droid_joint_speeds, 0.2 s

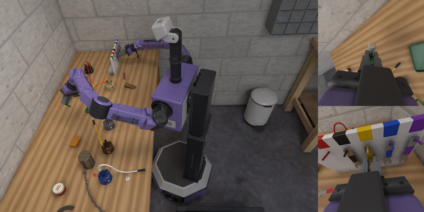R joints 76 64 91 62 -23 -29 -60, 721 -468 91, 85 32 -42, 36 -93 0, 14. L joints 128 31 54 81 -66 -90 48, 664 265 243, 46 37 -81, -26 -81 -52, 14. Torso joints 676. Base. Camera -263 893 1186, 29 -61 -74, -92 -38 -6

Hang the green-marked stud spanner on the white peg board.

[-0.06, -0.02, 0.07, -0.03, 0.06, 0.00, -0.10, 0.62, 0.00, 0.00, 0.00, 0.00, 0.00, 0.00, 0.00, 0.90, 0.000, 0.000, 0.000, 0.00]
